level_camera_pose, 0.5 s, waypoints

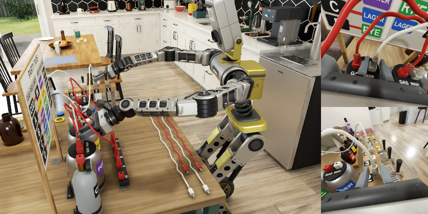R -393 530 1439, -90 40 -17, -19 0 98, 30. L -315 530 831, -88 40 -25, -28 -1 96, 30. Base. Camera 1535, -1 45 89, 100 2 0
R402632610410540483481500598030 L421633458412540475472499596030 B500500500

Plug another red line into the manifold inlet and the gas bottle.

R404631610410540483481500598030 L423631458412541475472499596030
